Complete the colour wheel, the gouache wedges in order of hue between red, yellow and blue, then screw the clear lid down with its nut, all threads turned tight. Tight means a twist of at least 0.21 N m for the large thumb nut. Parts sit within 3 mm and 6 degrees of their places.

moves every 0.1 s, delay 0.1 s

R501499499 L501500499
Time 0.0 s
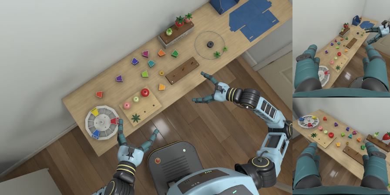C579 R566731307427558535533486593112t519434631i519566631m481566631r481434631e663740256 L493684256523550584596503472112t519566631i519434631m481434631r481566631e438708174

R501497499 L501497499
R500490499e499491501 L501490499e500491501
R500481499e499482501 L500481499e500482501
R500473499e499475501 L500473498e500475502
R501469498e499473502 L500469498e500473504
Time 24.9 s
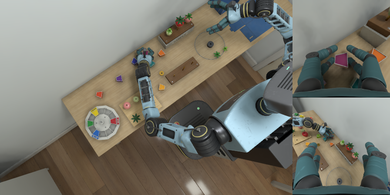C579 R580716389420558514507486599112t519434631i519566631m481566631r481434631e687725366 L502790380507557582600500492026t519522631i519480630m481476632r481524632e514746260

L488457468500503500500m500502500
L480463450500504500500r500497499e475482452
L475474437500506500500m500503499
L472486429500507500500r500497499
L471493427500507499500r500497499
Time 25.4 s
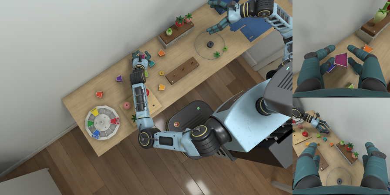C579 R580716389420558514507486599112t519434631i519566631m481566631r481434631e687725366 L495777365510558581599500488028t519522631i519478631m481476632r481524631e506741245

L471497427500507499500m500503499
L470498427500507500500
L470499426500507500500m500504499r500496499
L470499426500507500500
L470499426500507500500
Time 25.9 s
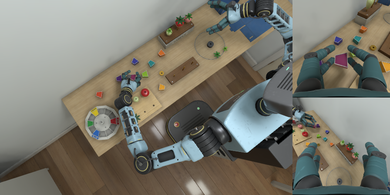C579 R580716389420558514507486599112t519434631i519566631m481566631r481434631e686725366 L480775330519558579597500477028t519522631i519478631m481476631r481524631e503726216

L470499427500507500500m500504499
L470499427500506500500
L470499427500506500500m500505499
L471499426500506500500r500495499
L471500426500507500500
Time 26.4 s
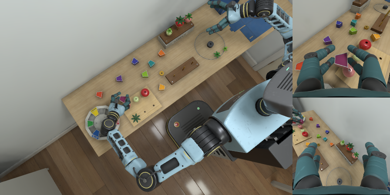C579 R580716389420558514507486599112t519434631i519566631m481566631r481434631e686725366 L467775298527558577595500468029t519522631i519478631m481476631r481523631e507720206

L471503426500507500500
L472507429500506500500m500505499
L478516444500505500500
L486523461
L493519480m500506499r500494499
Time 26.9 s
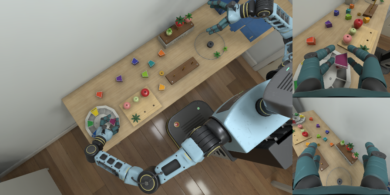C579 R579716389420558514507486599112t519434631i519566631m481566631r481434631e686725366 L454779269533557575591500459029t519522631i519478631m481477631r481523631e505722209

L498511491
hold
hold
Lm500506498
hold
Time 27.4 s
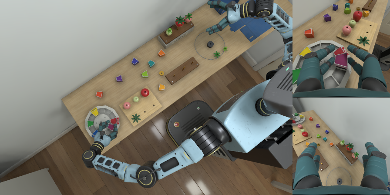C579 R580716389420558514507486599112t519434631i519566631m481566631r481434631e686725366 L453783265534557575591500459029t519522631i519478631m481477631r481523631e505724211

hold
L502499500m500506498r500493498
L502498501
hold
hold
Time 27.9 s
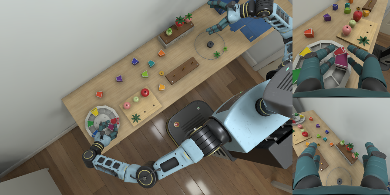C579 R579716389420558514507486599112t519434631i519566631m481566631r481434631e686725366 L453783266534557574591500459029t519522631i519478631m481477631r481523631e505724211

Lm500507499
hold
hold
L502505498500501500500r500493498
L502510498
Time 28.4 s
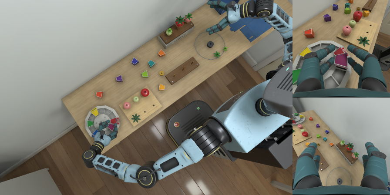C579 R579716389420558514507486599112t519434631i519566631m481566631r481434631e686725366 L453783266534557574591500459029t519522631i519478631m481477631r481523631e505724211

L502512499m500508498
L501512500
L501510500500501500500
L501509500
L502508500
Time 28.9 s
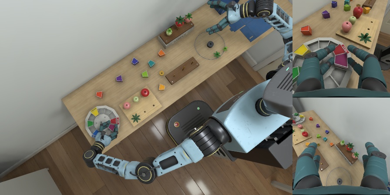C579 R579716389420558514507486599112t519434631i519566631m481566631r481434631e686725366 L453788265535557574590500457029t519522631i519478631m481477631r481523631e504727216

L501507500
L502505499
Lm500509497
hold
L501499500
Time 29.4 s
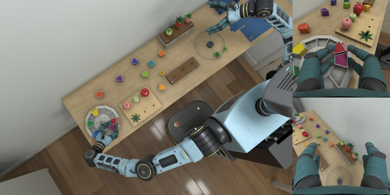C579 R579716389420558514507486599112t519434631i519566631m481566631r481434631e686725366 L453791265535557574590500457029t519522631i519478631m481477631r481523631e504728217

Lr500492498
hold
Lt500506500i500493500m500502498r500498498
Lt500510500i500490500m500497499r500503499
Lm500495499r500505499
Lm500495500r500506499
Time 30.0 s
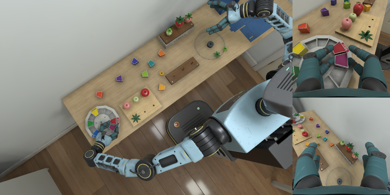C579 R579716389420558514507486599112t519434631i519566631m481566631r481434631e686725366 L453791265535557574590500457041t519529631i519472631m481476630r481525630e504728217

Lm500494501r500506500
Lm500495501r500505501
L501498500m500496501
L501495499
L501490500
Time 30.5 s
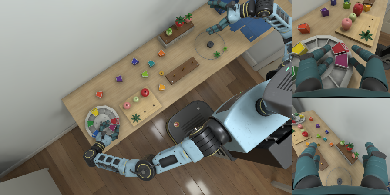C579 R579716389420558514507486599112t519434631i519566631m481566631r481434631e686725366 L453790265535557574590500457048t519532631i519468631m481469631r481532631e504728217

L501482501500499501500
L501476506500498501500e502484481
L501475523500493500500
L501478542501487500500
L501484559501482500500
